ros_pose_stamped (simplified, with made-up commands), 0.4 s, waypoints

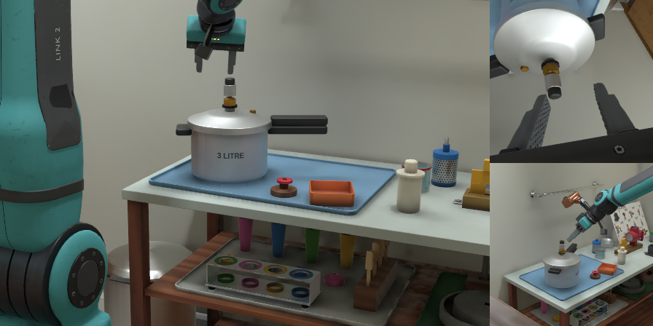R 699 -84 250, 63 17 -76, -21 98 5, 52. Camera -851 -454 488, 95 19 -27, 20 -98 1
pose: {position: {x: 0.6995, y: -0.0841, z: 0.2501}, orientation: {x: -0.088, y: 0.933, z: 0.061, w: 0.344}}
gripper: {position: 0.0521}

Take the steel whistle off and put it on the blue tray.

pose: {position: {x: 0.7232, y: -0.1150, z: 0.2380}, orientation: {x: -0.098, y: 0.913, z: 0.044, w: 0.393}}
